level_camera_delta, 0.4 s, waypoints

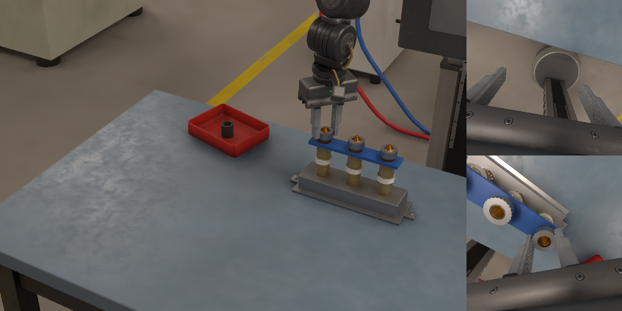R 183 850 1373, 0 100 0, -95 0 -32, 32. L 641 734 1357, 0 100 0, -89 0 46, 110. Base. Camera 1851, 0 55 83, 100 1 0

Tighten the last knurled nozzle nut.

R500500500500609500490 L500500500 B500500500
